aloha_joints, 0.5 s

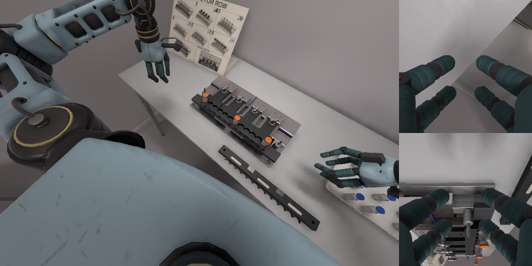R joints 104 89 -111 123 -73 64 41, 392 -259 129, 10 46 -88, -98 21 0, 30, tips 18 -23 131, 19 23 131, -19 22 131, -19 -23 131. L joints 85 86 -74 118 -85 99 -120, 386 368 195, 0 0 -100, -89 -46 0, 20, tips 19 18 131, 19 -18 131, -19 -18 131, -19 18 131. Torso joints 691. Base. Camera 105 32 550, 38 23 -90, 52 -86 0
[1.477, 1.499, -1.290, 2.068, -1.487, 1.734, -2.091, 0.18, 0.019, 0.018, 0.131, 0.019, -0.018, 0.131, -0.019, -0.018, 0.131, -0.019, 0.018, 0.131, 1.822, 1.550, -1.944, 2.152, -1.267, 1.122, 0.713, 0.27, 0.018, -0.023, 0.131, 0.019, 0.023, 0.131, -0.019, 0.022, 0.131, -0.019, -0.023, 0.131, 0.691, 0.000, 0.000, 0.000]

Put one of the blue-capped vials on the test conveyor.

[1.477, 1.498, -1.290, 2.067, -1.488, 1.735, -2.090, 0.18, 0.018, 0.018, 0.131, 0.019, -0.018, 0.132, -0.019, -0.018, 0.131, -0.019, 0.018, 0.131, 1.845, 1.691, -2.023, 1.743, -1.150, 1.287, 0.164, 0.27, 0.018, -0.023, 0.131, 0.019, 0.023, 0.131, -0.019, 0.023, 0.131, -0.019, -0.023, 0.131, 0.691, 0.000, 0.000, 0.000]
